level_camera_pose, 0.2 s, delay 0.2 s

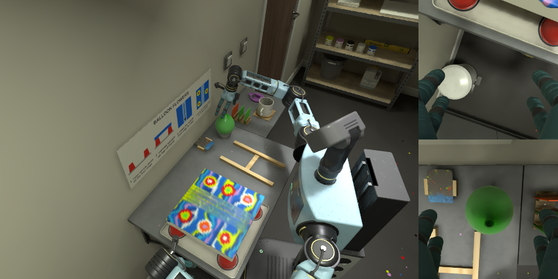R 84 891 1112, -15 98 9, 52 0 86, 112, tips 19 -67 131, 19 66 131, -19 66 131, -19 -66 131. L -119 944 315, 5 96 28, 98 0 -19, 100, tips 19 58 131, 19 -58 131, -19 -58 131, -19 58 131. Base. Camera 1095, 0 71 70, 100 1 0
R521723528485598509552500586112t500500500i500500500m500500500r500500500 L470736329505596528598500481100t500500500i500500500m500500500r500500500 B500500500

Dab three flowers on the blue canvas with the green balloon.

R521739529485598509551500586112 Lt501500500r500501500
